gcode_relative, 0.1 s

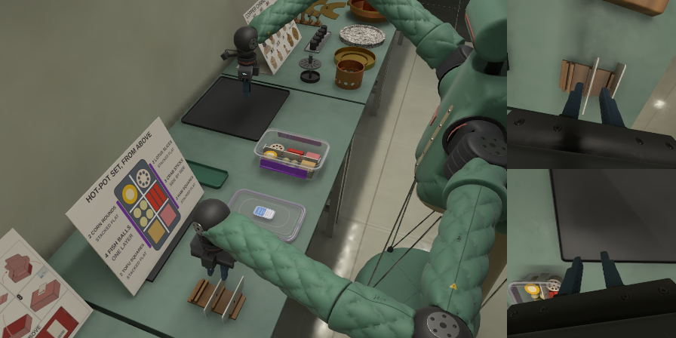R 803 -176 974, 0 0 -100, 11 -99 0, 30. L 669 585 918, -1 0 -100, -99 11 1, 27. Base. Camera 408 1195 1863, 19 -72 -67, -97 -26 0

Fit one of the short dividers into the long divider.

T1 G91 G1 X7.4 Y-7.1 Z0.8 A0.1 B-0.2 C-3.7 S29.9
T2 G91 G1 X0.0 Y0.5 Z-0.8 A0.0 B0.1 C-0.2 S27.4
